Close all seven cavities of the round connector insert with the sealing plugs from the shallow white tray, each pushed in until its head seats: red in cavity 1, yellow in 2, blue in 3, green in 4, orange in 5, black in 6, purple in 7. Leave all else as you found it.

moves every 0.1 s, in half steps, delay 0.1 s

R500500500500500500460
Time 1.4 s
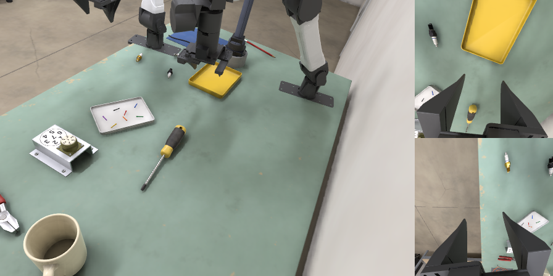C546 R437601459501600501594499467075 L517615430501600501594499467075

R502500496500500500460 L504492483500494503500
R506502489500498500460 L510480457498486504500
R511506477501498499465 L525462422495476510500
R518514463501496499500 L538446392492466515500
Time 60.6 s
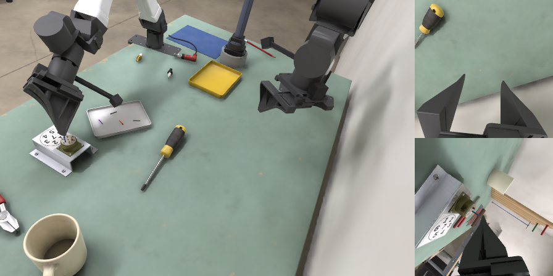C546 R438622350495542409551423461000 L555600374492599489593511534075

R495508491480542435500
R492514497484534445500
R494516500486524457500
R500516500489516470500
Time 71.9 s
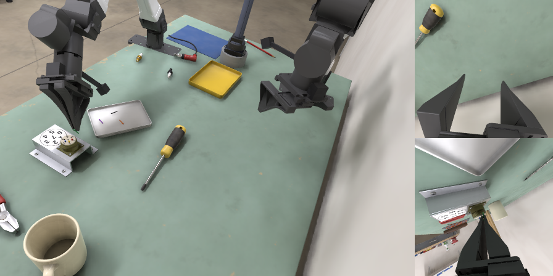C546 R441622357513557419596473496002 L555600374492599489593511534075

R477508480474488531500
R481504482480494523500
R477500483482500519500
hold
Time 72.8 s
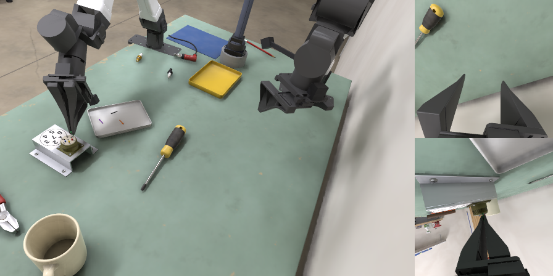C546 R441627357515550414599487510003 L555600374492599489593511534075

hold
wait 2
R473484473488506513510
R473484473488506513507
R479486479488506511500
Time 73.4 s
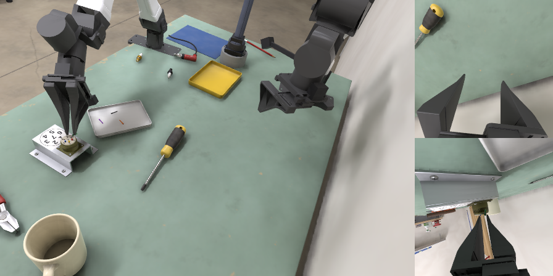C546 R440627356514549414599489509011 L555600374492599489593511535075

R484488485
R496490496497502503500
R512486508506498495500
R513480512507494499500
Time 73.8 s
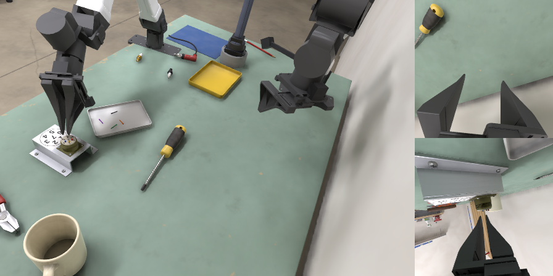C546 R439625355512546412599491509009 L555600374492599489593511534075

R508476506499488514500
R499476496488480538500
R496480490481472557500
R497488487477466574497
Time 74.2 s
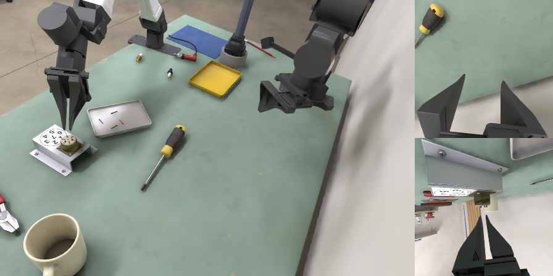C546 R440622356514547413598506519009 L555600374492599489593511535075

R492496485473462588500
R490502482473460596500
R488504484473462599497
R490506482473466593500
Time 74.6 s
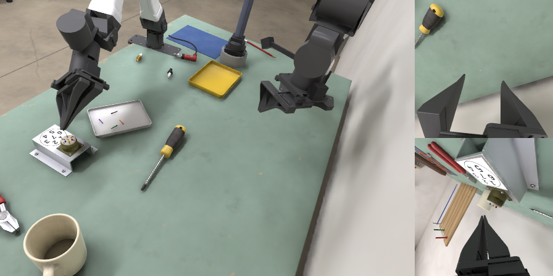C546 R438622353512539409570562535000 L555600374492599489593511535075

R491512487478472584500
R494516490483478568500
R498518494488484553500
R499516496492490539500
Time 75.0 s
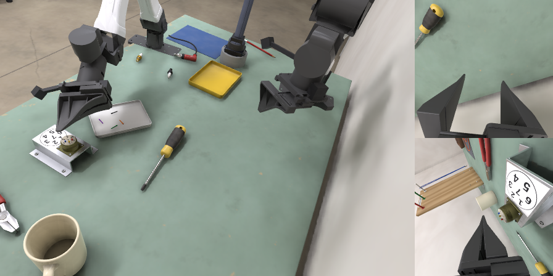C546 R436623350510531405520593532000 L555600374492599489593511534075

R500514497494494527500
R501512499496496514500
hold
hold
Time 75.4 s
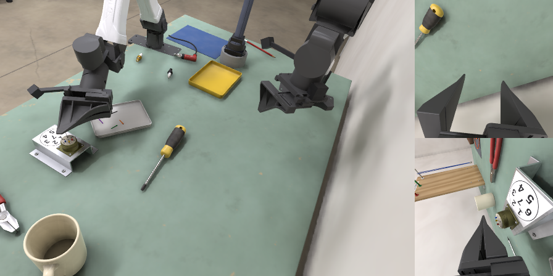C546 R436625349509528405504596529000 L555600374492599489593511535075

hold
R501514504
R504522507501500499500
R508532509504498499500
R504538510506500498500
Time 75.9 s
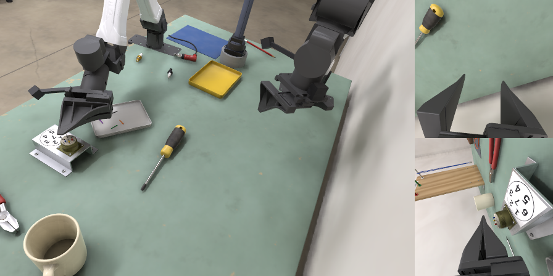C546 R437626350509529405504596529000 L555600374492599489593511535075

R506544510510500496500
R503546513512500495500
R505550514513500494500
R507564517516500494500
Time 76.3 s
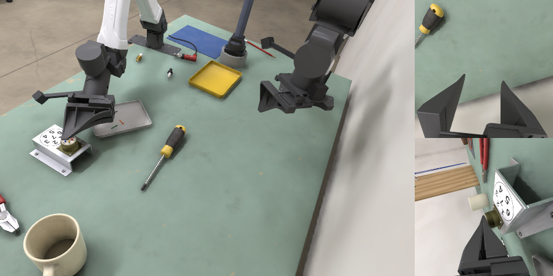C546 R437631351509531405505595532000 L555600374492599489593511534075

R507574523520500493500
R505584527523502490500
R511586528
hold
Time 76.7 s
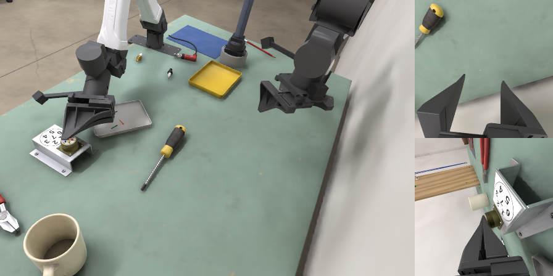C546 R437631351509531405505595531000 L555600374492599489593511534075

hold
R501522513514500495500
R499468499504500502500
R500458494500500503500
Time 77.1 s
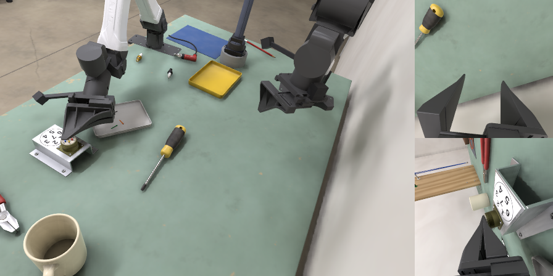C546 R436631351509530405505595531000 L555600374492599489593511534075

R493464493496500501500
R496476493
R498480491497500500500
R495486494
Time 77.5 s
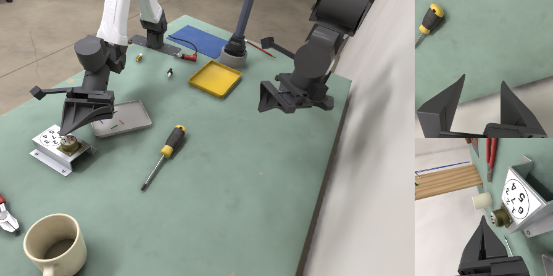C546 R436626350509530405504595530000 L555600374492599489593511535075

R495492497497500500500
hold
R499498499
R497500500
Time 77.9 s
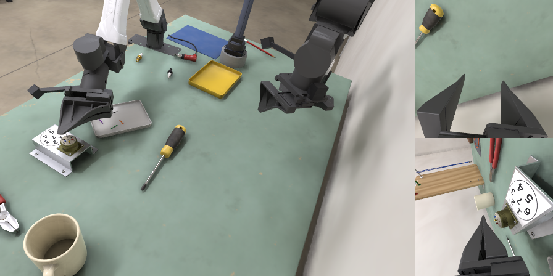C546 R436625350509529405504596529000 L555600374492599489593511534075

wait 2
R499502499
hold
R497510503500502500500
R498520507501502499500
R498532510504502496500
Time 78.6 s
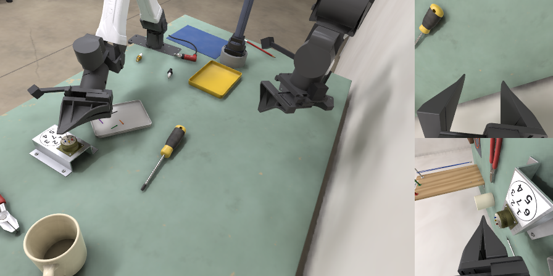C546 R436625350509528404504596529000 L555600374492599489593511535075

R504540510507500496500
R499546511509502495500
R499550514512502495500
R502552514513502494500
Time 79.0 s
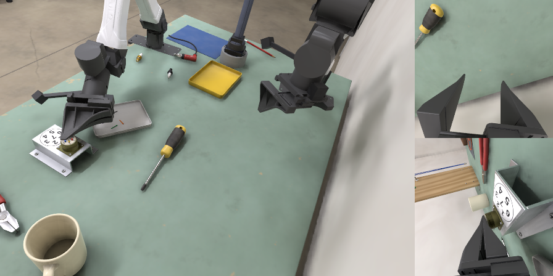C546 R436631351509531405506595532000 L555600374492599489593511534075

R505564517516502494500
R501574523520502493500
R501580526523502490500
R506582524
hold
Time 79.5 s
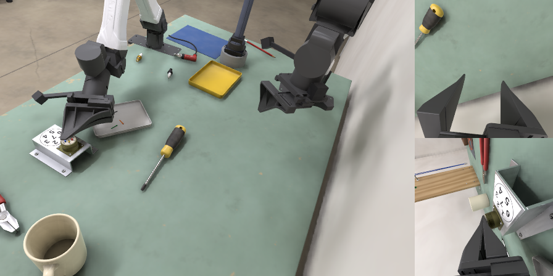C546 R436631351509531405506595531000 L555600374492599489593511535075

R507582526
hold
R503572524525502492500
R502516511513500497500
R499460499501500501500
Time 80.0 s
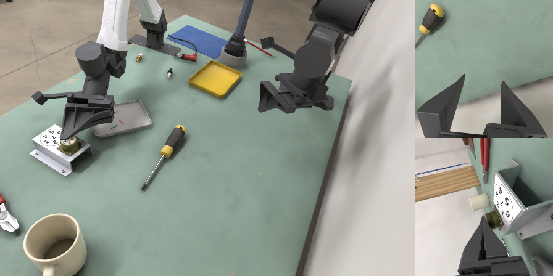C546 R436631351509530405506595531000 L555600374492599489593511535075

R500452494497500503500
R499470496497500503500
R500496497
R499502499
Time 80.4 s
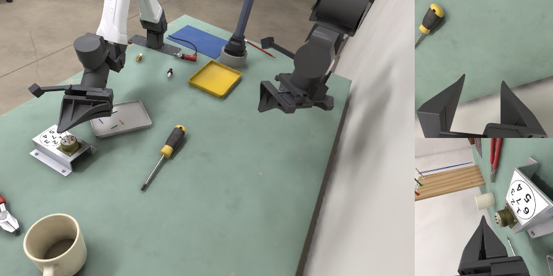C546 R436624350509528404504596528000 L555600374492599489593511534075

R500506500
R504510499503498500500
R500512500
hold
hold
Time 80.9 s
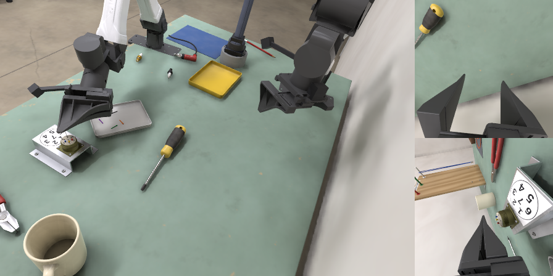C546 R436624350509527404504596528000 L555600374492599489593511534075

hold
R503514500503500497500
R503520500504500496500
R500532503507500496500
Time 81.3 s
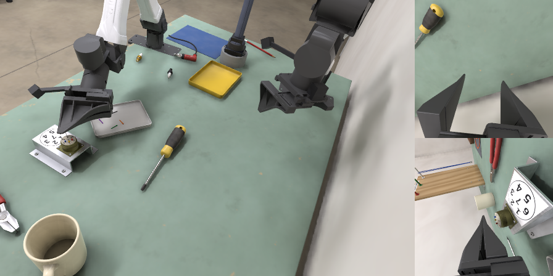C546 R436625350509528404505596529000 L555600374492599489593511535075

R502538506509500498500
R505544509510500496500
R501548513512500495500
R506550513512500495500
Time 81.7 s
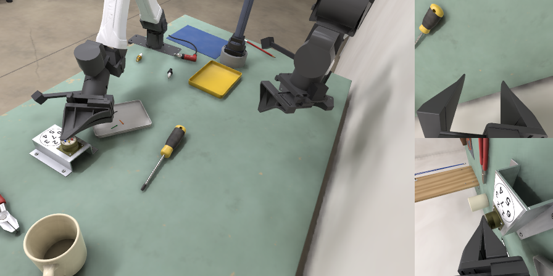C546 R436631351509532406506594533000 L555600374492599489593511534075

R507564517516500494500
R501576523520502493500
R507584526523500490500
R510586526526500490500
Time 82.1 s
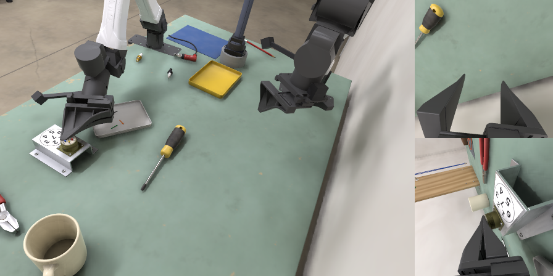C546 R436631351509531405506595532000 L555600374492599489593511535075

hold
R504586529526502490500
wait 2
R502536514514500495500
R497490503503502497510
R500476503505504493500
R500472506511506485500
R503476513521512473500
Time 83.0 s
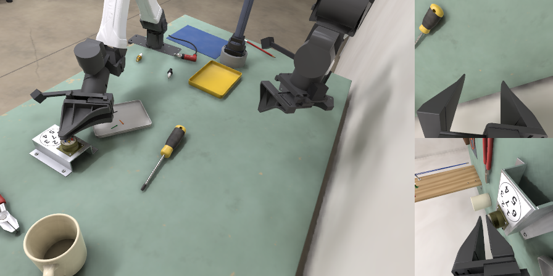C546 R436628351509530405507595531010 L555600374492599489593511535075

R509468516525520462500
R518466524532530448500
R526474533539540436500
R530486543547552429500
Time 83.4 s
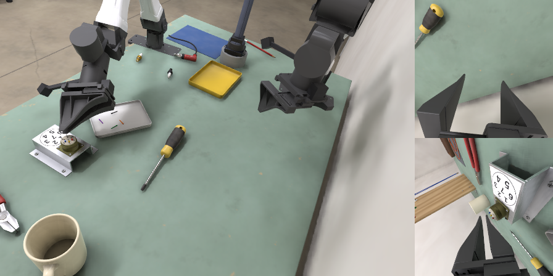C546 R438625354507545411534583544010 L555600374492599489593511534075

R534496550551562428500
R536502553554570431500
R538504552552574438500
R537512550549574446500
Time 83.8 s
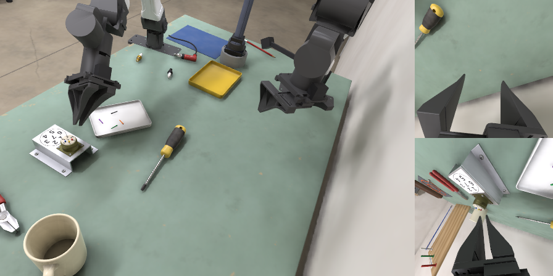C546 R444624363503571429583538541010 L555600374492599489593511535075

R535520552548574455500
R531524547546572465500
R530522540540568473500
R529520536534564481500
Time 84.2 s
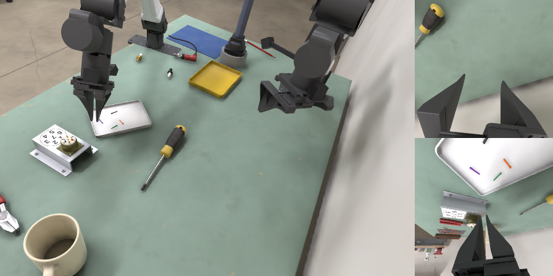C546 R451627373499590456600500499010 L555600374492599489593511535075

R526518533532562485500
R524522527532560491500
R521524524527556495500
R517524519523546499500
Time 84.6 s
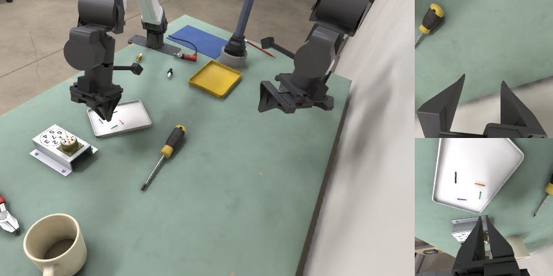C546 R456631381496598481590495456010 L555600374492599489593511534075

R512520513517536501500
R507518502510526502500
R504514499506516500500
R503512497503508500500
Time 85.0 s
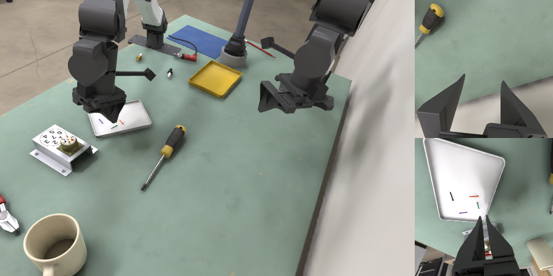C546 R459635384493600496575502434010 L555600374492599489593511534075

hold
hold
hold
hold
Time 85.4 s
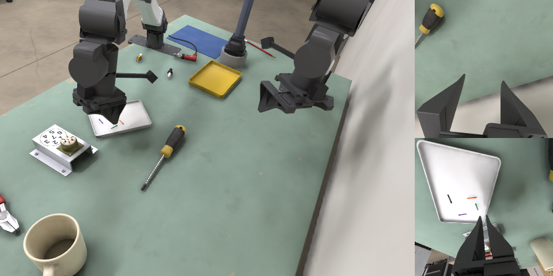C546 R459635384493600496573502432010 L555600374492599489593511535075

hold
R500514503
hold
hold
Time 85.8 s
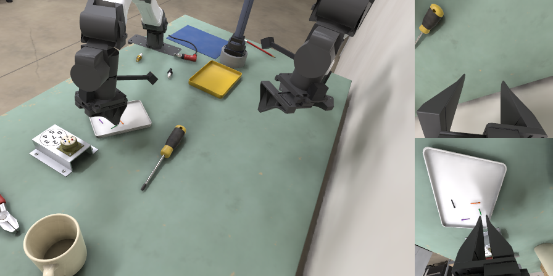C546 R459635384493600496573502431010 L555600374492599489593511534075

hold
R497516508506500500500
R491518508
R495518507504500502500
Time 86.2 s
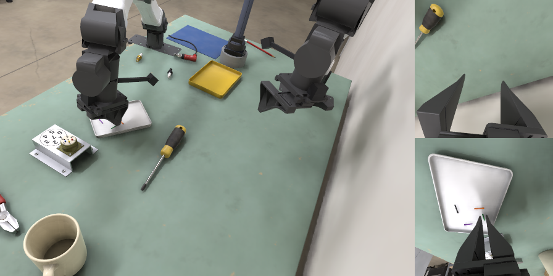C546 R458636384493600497573503431010 L555600374492599489593511535075

R496518504
R493516498
R496518498
R496520498
R493520498
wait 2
R495508497
R493496495499502501500
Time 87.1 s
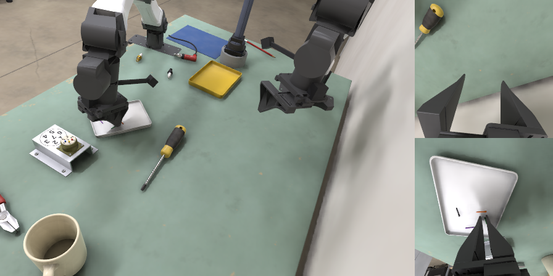C546 R458638385493600498573504432010 L555600374492599489593511535075

R492494491497502503500
R494500490494502502500
R496506493496500501500
R500514500
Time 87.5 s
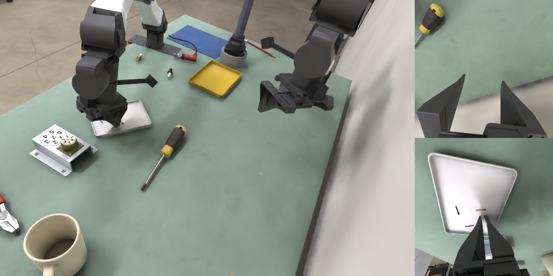C546 R458637384492600497572504431010 L555600374492599489593511535075

R497518503503500500500
R496522501
hold
hold
